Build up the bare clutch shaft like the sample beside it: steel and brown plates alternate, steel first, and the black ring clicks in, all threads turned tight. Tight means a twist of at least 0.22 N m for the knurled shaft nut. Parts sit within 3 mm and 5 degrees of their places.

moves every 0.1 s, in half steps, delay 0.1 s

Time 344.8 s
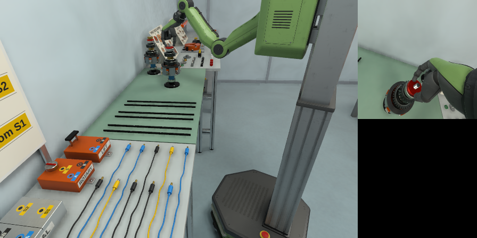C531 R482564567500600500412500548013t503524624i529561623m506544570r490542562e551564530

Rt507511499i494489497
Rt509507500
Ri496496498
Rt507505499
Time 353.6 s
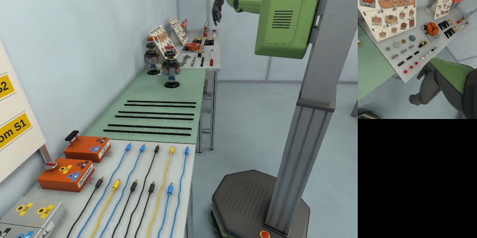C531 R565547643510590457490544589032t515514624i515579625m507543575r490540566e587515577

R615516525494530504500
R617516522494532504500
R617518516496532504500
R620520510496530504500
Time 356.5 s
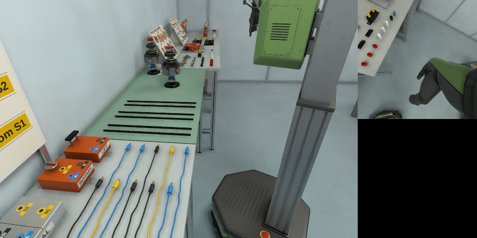C531 R622568648477584451532554578032t515514624i515579625m507543575r490540566e621517580

R500548500e500544500
R500544498e500544500
R500542498e500544500
R500542500e500544500
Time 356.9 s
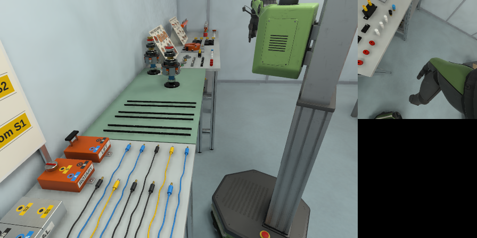C531 R622577648477584451531554578032t515514624i515579625m507543575r490540566e621526580

R500542500e500544500
R500544500e500544500
R500544498e500544500
R500542498e500544500
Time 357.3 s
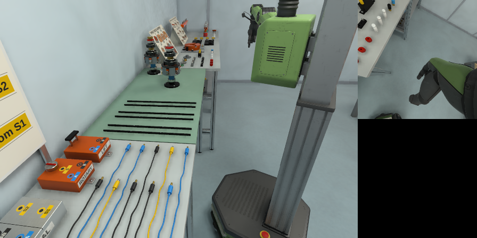C531 R622587648477584451531554578032t515514624i515579625m507543575r490540566e621535580

R500542500e500544500
R500542500e500544500
R500546500e500544500
R500544500e500544500
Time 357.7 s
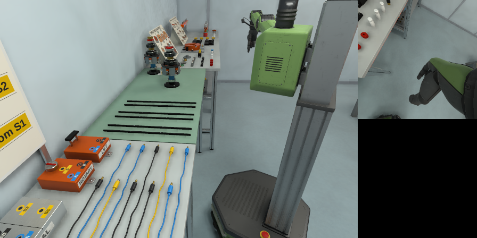C531 R622595648477584451531554578032t515514624i515579625m507543575r490540566e621544580

R500542500e500544500
R500544498e500544500
R498544498e500544500
R498542500e500544500
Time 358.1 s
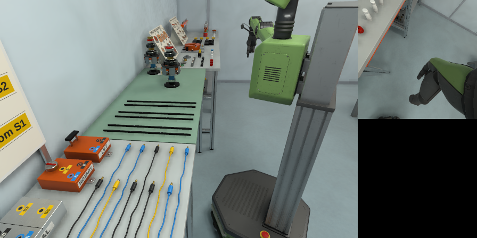C531 R622604648477584451531554578032t515514624i515579625m507543575r490540566e621553580

R498540500e500544500
R500544500e500544500
R500544500e500544500
R500542500e500544500
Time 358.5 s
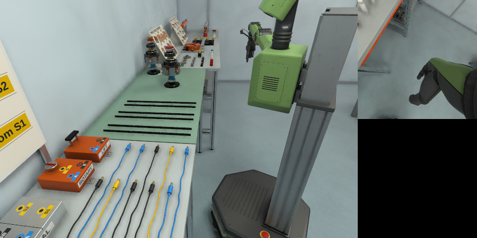C531 R622615648477584451531554578032t515514624i515579625m507543575r490540566e621562580

R500544498e500544500
R500542498e500544500
R500544500e500544500
R500544500e500544500
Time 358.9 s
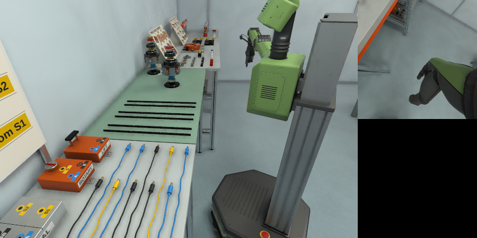C531 R622623648477584451531554578032t515514624i515579625m507543575r490540566e621571580

R500542500e500544500
R500542500e500544500
R500544500e500544500
R500544498e500544500
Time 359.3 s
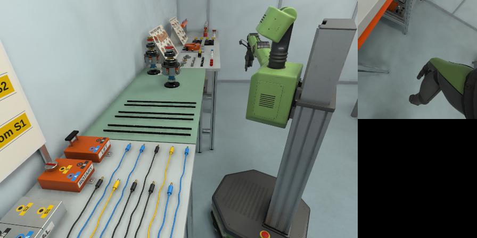C531 R622633648477584451532554578032t515514624i515579625m507543575r490540566e621580580

R500544500e500544500
R500544500e500544500
R500542500e500544500
R500542500e500544500
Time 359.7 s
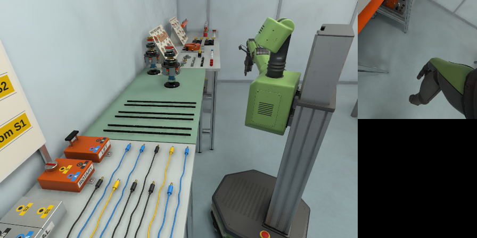C531 R622642648477584451532554578032t515514624i515579625m507543575r490540566e621590580

R500542500e500544500
R500544498e500544500
R500542498e500544500
R500536500e500544500
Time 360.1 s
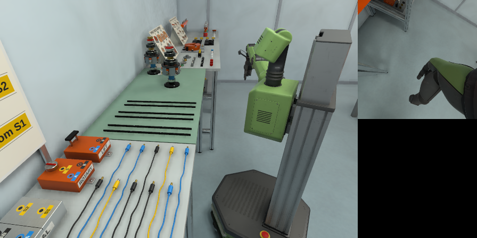C531 R622651648477584451531554578032t515514624i515579625m507543575r490540566e621599580

R498528500e500540500
R498520500e500530500
R500514500e500518500
R500508500
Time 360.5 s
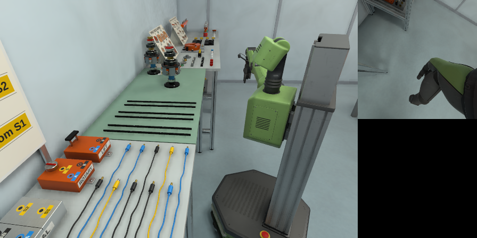C531 R622656648477584451532554578032t515514624i515579625m507543575r490540566e621607580

hold
hold
hold
R500502500
R500510500e500510500
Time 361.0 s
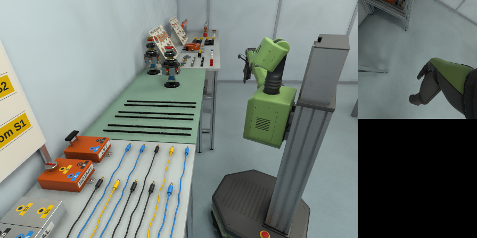C531 R622657648477584451532554578032t515514624i515579625m507543575r490540566e621607580

R500522500e500524500
R500538500e500538500
R500550500e500544500
R500556500e500546500
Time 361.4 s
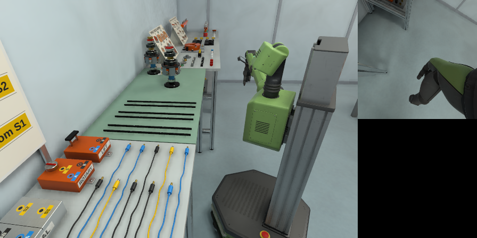C531 R622663648477584451532554578032t515514624i515579625m507543575r490540566e621612580

R500550500e500544500
R500542500e500542500
R500540500e500542500
R500540500e500542500
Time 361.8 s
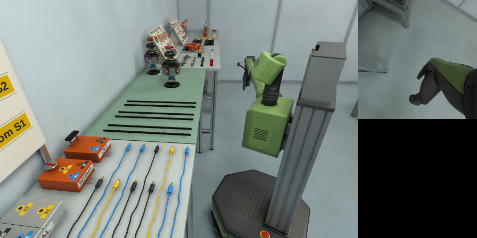C531 R622673648477584451531554578032t515514624i515579625m507543575r490540566e621621580

R500542500e500542500
R500542498e500542500
R500542498e500544500
R500540500e500544500
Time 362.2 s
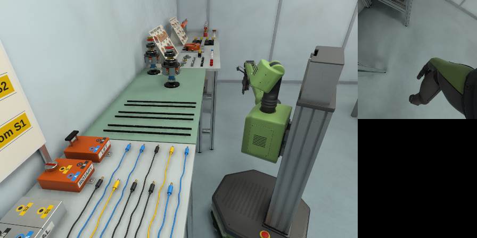C531 R622682648477584451531554578032t515514624i515579625m507543575r490540566e621629580

R500530500e500544500
R500516500e500528500
hold
hold
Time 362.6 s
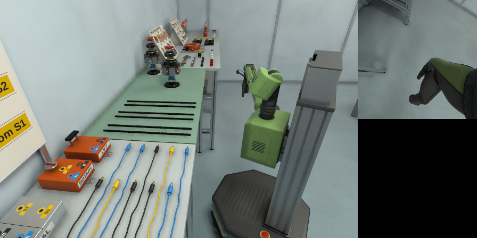C531 R622687648477584451532554578032t515514624i515579625m507543575r490540566e621638580

hold
hold
R506508502501498492500t500498500i500502500
R512518503501498482500
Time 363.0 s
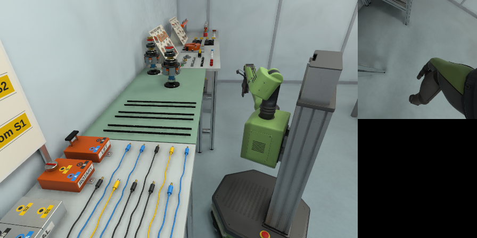C531 R622687648477584451532554578032t515514624i515579625m507543575r490540566e621637580

R516528503500494472500
R518532503500492466500
R518536501500488462500
R516540499500486462500
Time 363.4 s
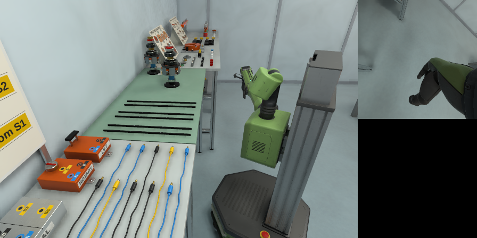C531 R627693649497587451539546580035t514513624i515581625m507543575r490540566e618645580

R510544495498484464500
R507548492498484464500
R503552488498482466500
R501556484496480466500
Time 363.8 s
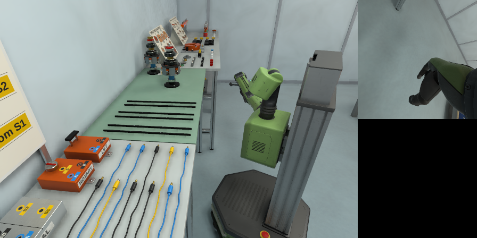C531 R630702648525584451540537584035t514513624i515581625m507543575r490540566e617659579

R497560480494476468500
R496566476494476470500
R494572472492474471500
R490582465492472473500
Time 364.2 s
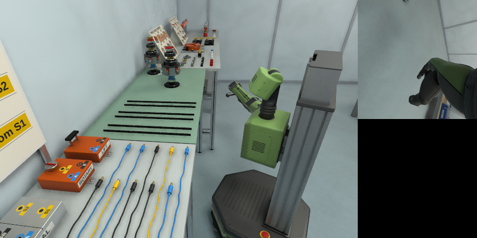C531 R630714644551573455534532589035t514513624i515581625m507543575r490540566e619673575

R489588459490470475500
R489594453489470479500
R489598447487470483500
R486602441487468487500
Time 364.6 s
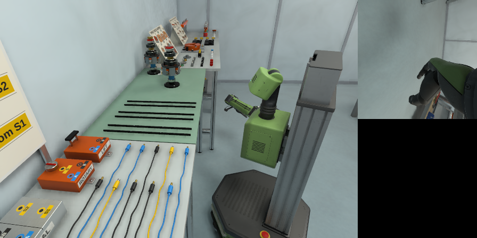C531 R629732636571560463519534592035t514513624i515581625m507543575r490540566e624688568

R484602439487468491500
R482598439486470497500
R480596437486474501500
R476594434486474503500
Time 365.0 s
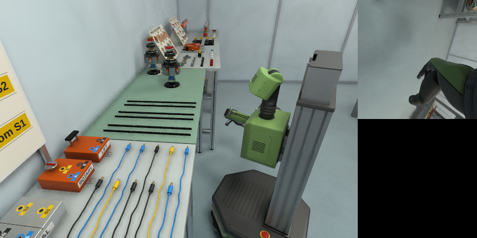C531 R627750625581553474503541591035t514513624i515581625m507543575r490540566e630700558

R472592434488476507500
R466590434487476511500
R460586433487478513500
R454582433489478515500
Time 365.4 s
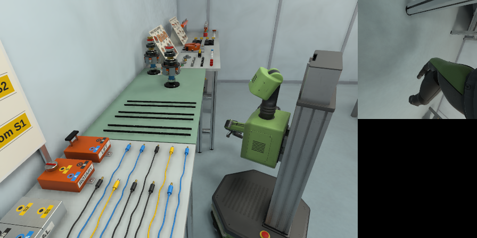C531 R620771610582556485482550585035t514513624i515581625m507543575r490540566e633709547

R446578434491480519500
R442576434491482521500
R436570434490484523500
R430566435492484526500
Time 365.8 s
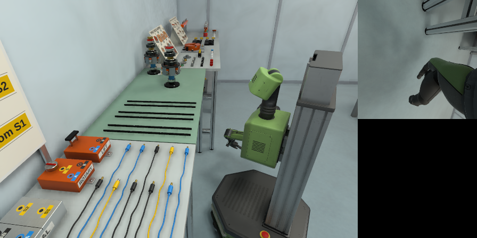C531 R610787597575565491464552577035t514513624i515581625m507543575r490540566e633716537

R424560437494486528500
R420554439494486528500
R416548440494488528500
R412542442496488528500
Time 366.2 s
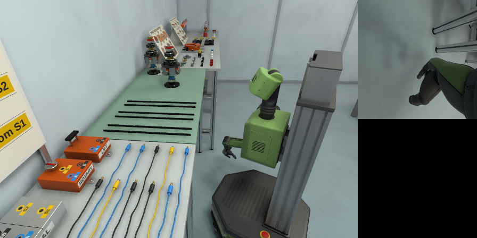C531 R593799584562578495447547570035t514513624i515581625m507543575r490540566e630722528

R407534444496490530500
R405528446498490530500
R403524446498492530500
R401518446498492530500
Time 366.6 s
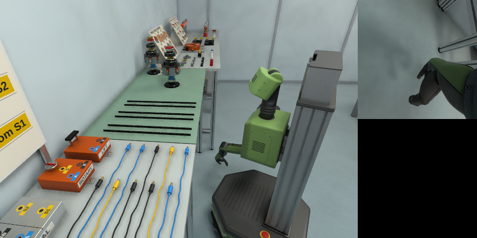C531 R574806573545589497433536565035t514513624i515581625m507543575r490540566e623726519

R399510449500492530500
R399504451500494532500
R399498451500494530500
R399494449500494530500
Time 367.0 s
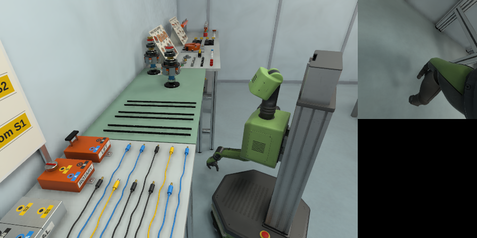C531 R552809563525597499424521561035t514513624i515581625m507543575r490540566e616728512

R403490452500496530500
R407486454500496528500
R424486463501498522500
R446488472501498516500
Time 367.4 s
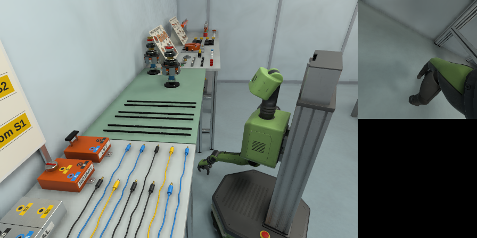C531 R532806554506600500419505559035t514513624i515581625m507543575r490540566e608730505

R471494484501500510500
hold
R498500498
R500500498500500500500
R498500498
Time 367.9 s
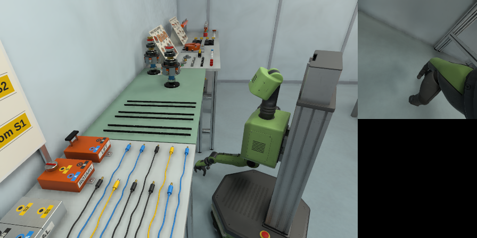C531 R527805552500600500419500558035t514513624i515581625m507543575r490540566e605730503

B500500505
B500500514
B500500526
B500500537
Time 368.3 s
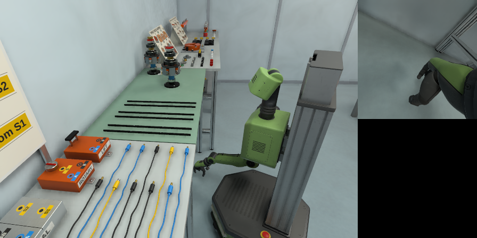C531 R524805550500600500417500556035t514513624i515581625m507543575r490540566e604730503

B500500547
R498498500 B500500556
B500500564
B500500570
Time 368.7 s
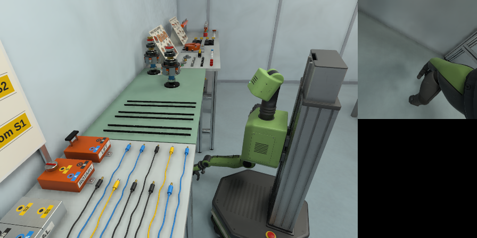C531 R511805538500600500410500544035t514513624i515581625m507543575r490540566e597730502

B500500576
R500500498 B500500580
B500500583
B500500585
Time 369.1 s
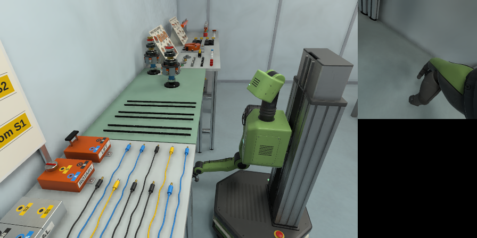C531 R496805519500600500404500526035t514513624i515581625m507543575r490540566e586730500

B500500585
B500500583
B500500580
B500500576
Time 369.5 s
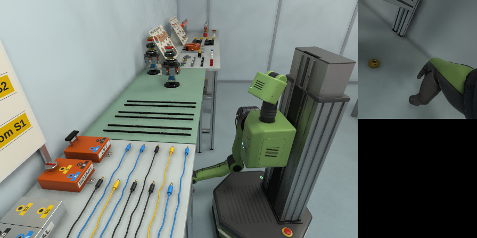C531 R482805488500600500400500500035t514513624i515581625m507543575r490540566e575730495

B500500570
R500500500 B500500563
B500500555
B500500546
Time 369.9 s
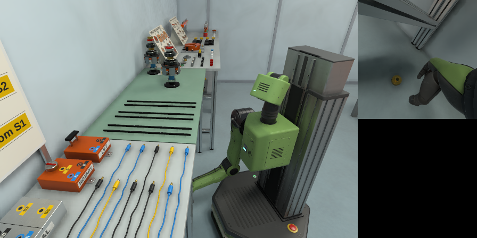C531 R477805463500600500402500480035t514513624i515581625m507543575r490540566e567730488

R500500500 B500500536
B500500525
R500500502 B500500514
hold
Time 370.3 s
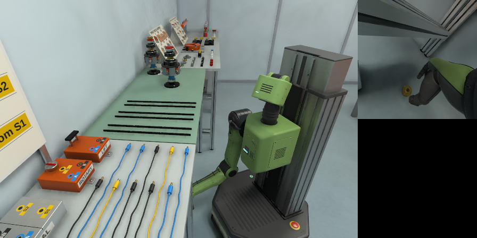C531 R476805451500600500404500471035t514513624i515581625m507543575r490540566e563730484

hold
hold
R501502514496506502500 B500500500
R502506530492514503500
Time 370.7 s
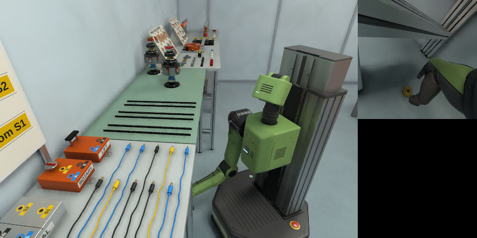C531 R476805451500600500404500471035t514513624i515581625m507543575r490540566e562730484

R503508546488522507500
R502508556483528509500
R504508564479530509500
R506506567479530509500
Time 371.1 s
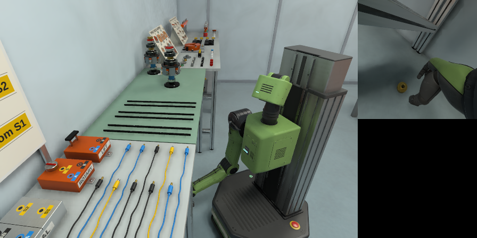C531 R476806461494599490401493488035t514513624i515581625m507543575r490540566e565730490

R508504567477528511500
R508500565475526510500
R510500565473526508500
R510498565473524508500
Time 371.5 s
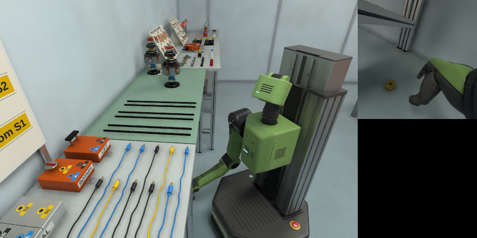C531 R478807473484596476401486509035t514513624i515581625m507543575r490540566e570729500

R512500565471524508500
R514500563472522506500
R516502565470522504500
R516502565470522504500
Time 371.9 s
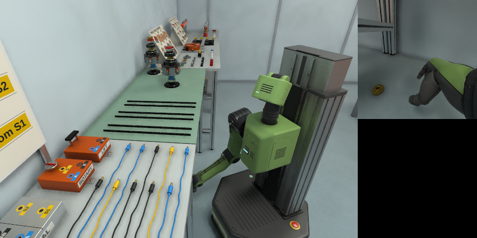C531 R480807486474588461405485528035t514513624i515581625m507543575r490540566e574726510

R518504567468522502500
R520504567468522502500
R522506568470520500500
R522506566472520498500
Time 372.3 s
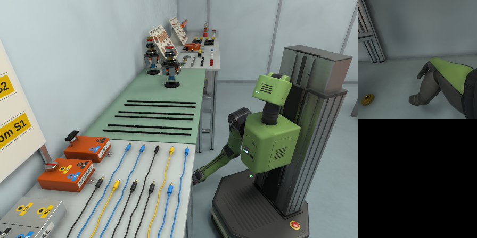C531 R484807499465577446411492545035t514513624i515581625m507543575r490540566e575723518

R517504553476516498500
R512502539482512501500
R505502520
R501500508498502500500
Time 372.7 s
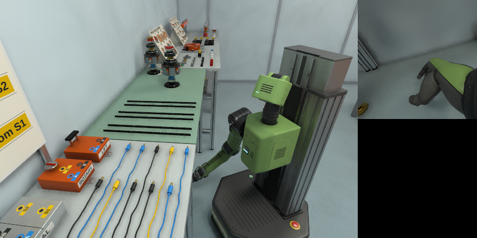C531 R487807508460569439416500554035t514513624i515581625m507543575r490540566e575721522

hold
R500500500
R500502500
R500510500e500510500
R500524500e500526500
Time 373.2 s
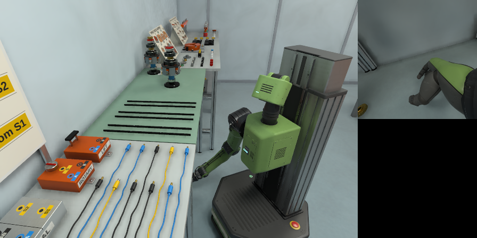C531 R487807509460568439416500555035t514513624i515581625m507543575r490540566e575721522

R498536500e500536500
R498534500e500534500
R498518500e500520500
hold
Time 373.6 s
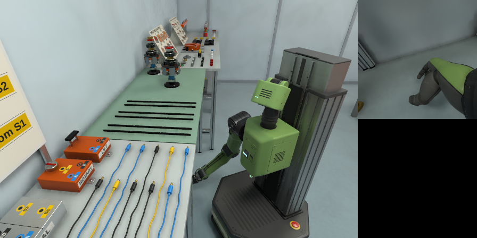C531 R487813509460568439416500555035t514513624i515581625m507543575r490540566e574727522

hold
hold
hold
hold
B500500506
